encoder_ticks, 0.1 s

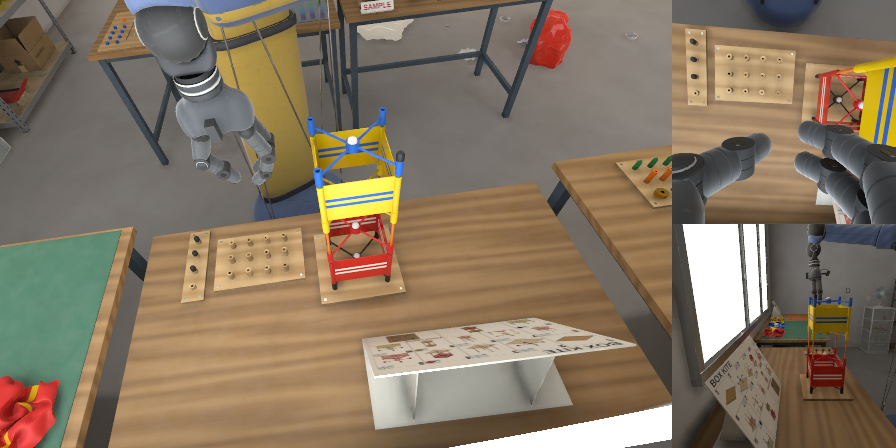R joints 113 54 -121 117 -71 11 85, 655 -325 417, -4 9 -100, 41 91 6, 22, tips 0 -23 176, 15 22 178, -15 21 178. Torso joints 881. Base. Camera 1150 -404 869, -54 27 -80, 53 85 -7
3339,2664,674,3384,1242,2175,3020,22,0,-23,176,15,22,178,-15,21,178,881,0,0,2048

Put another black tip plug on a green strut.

3311,2702,653,3399,1259,2126,2993,21,0,-24,176,15,22,178,-15,21,177,881,0,0,2048
